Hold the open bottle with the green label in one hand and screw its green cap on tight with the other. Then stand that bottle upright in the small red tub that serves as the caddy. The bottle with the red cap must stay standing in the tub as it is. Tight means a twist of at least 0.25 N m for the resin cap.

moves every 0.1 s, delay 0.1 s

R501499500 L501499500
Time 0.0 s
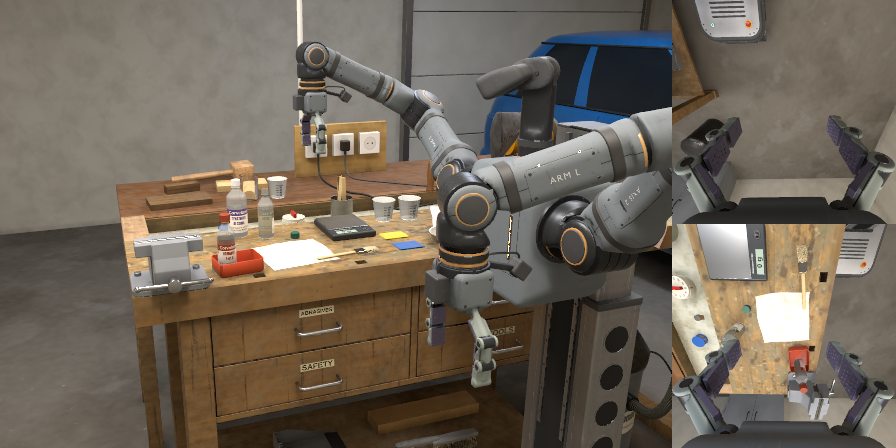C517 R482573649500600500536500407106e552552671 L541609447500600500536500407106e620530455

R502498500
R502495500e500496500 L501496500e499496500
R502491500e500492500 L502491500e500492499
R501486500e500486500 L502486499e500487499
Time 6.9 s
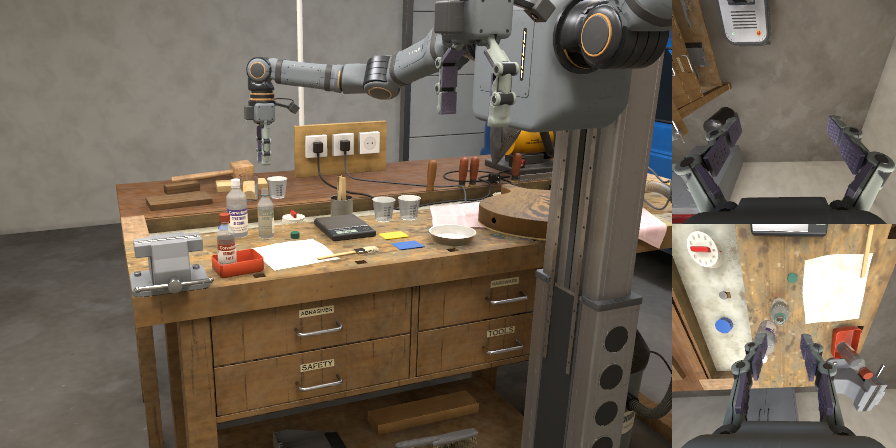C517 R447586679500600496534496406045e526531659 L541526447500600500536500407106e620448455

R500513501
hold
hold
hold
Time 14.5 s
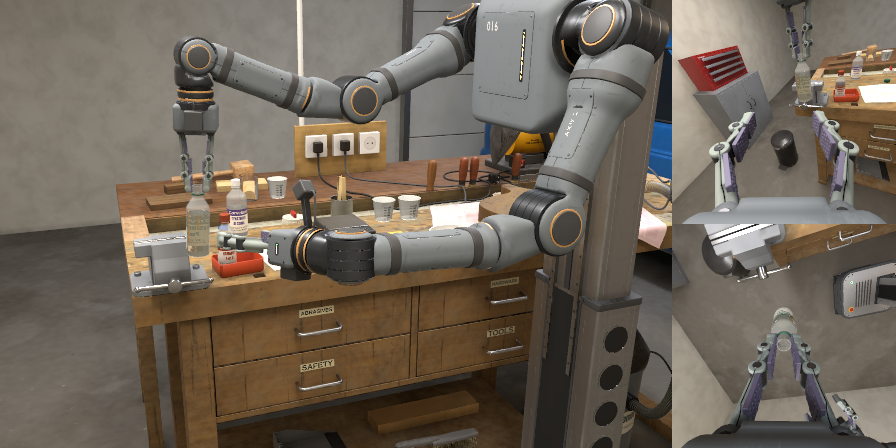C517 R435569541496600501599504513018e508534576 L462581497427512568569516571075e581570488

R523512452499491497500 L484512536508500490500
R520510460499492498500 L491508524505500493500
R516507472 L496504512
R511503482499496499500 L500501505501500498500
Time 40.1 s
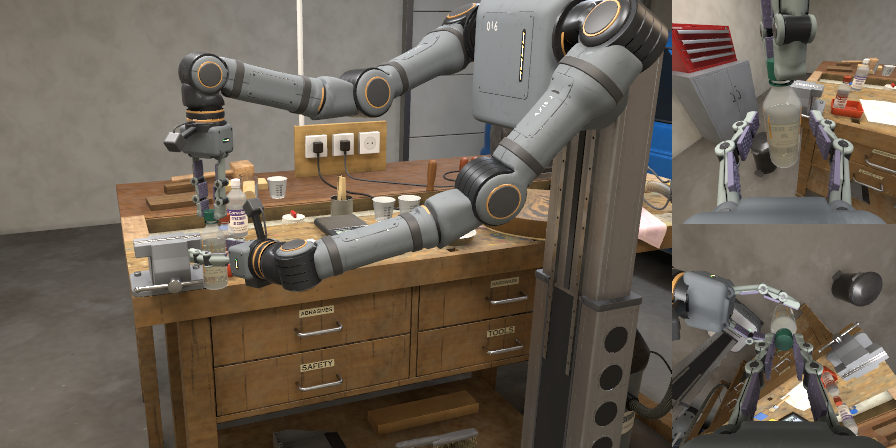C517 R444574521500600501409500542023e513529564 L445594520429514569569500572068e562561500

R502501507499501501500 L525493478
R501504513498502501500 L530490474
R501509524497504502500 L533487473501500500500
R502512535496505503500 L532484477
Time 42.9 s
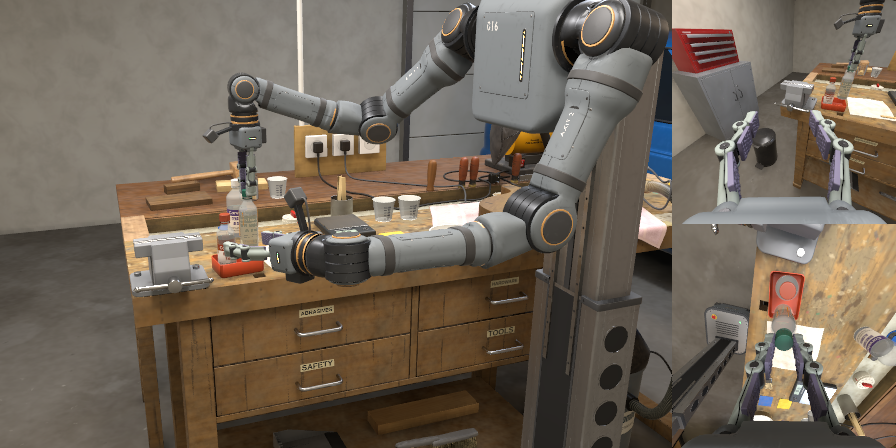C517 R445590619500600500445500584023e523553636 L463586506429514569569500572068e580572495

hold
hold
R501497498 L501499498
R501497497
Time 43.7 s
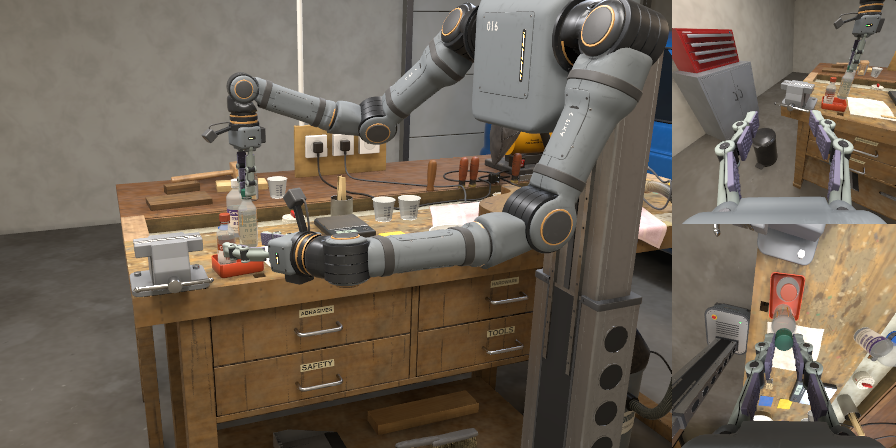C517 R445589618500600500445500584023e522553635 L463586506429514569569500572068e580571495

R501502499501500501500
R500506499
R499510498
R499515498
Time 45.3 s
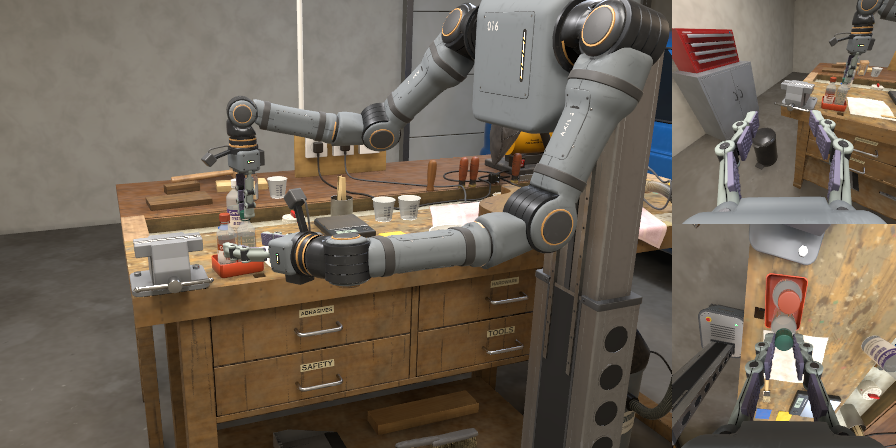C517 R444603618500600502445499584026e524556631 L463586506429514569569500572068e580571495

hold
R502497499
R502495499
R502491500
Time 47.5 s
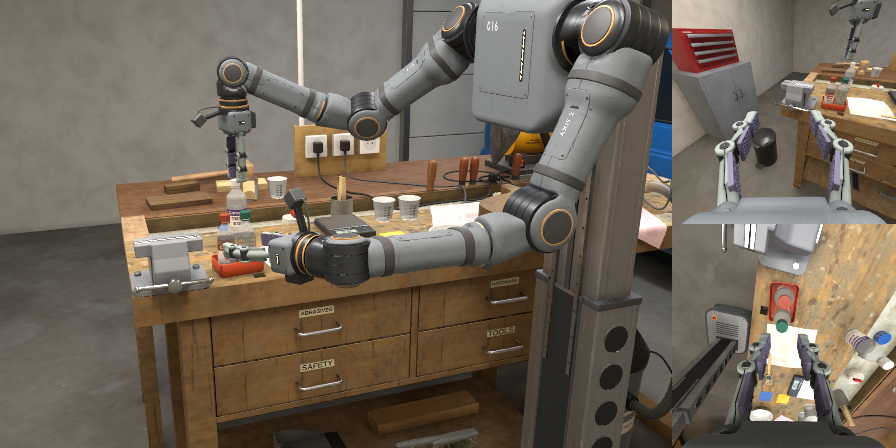C517 R440580616500600501445499584036e516549629 L463586506429514569569500572068e580571495

done
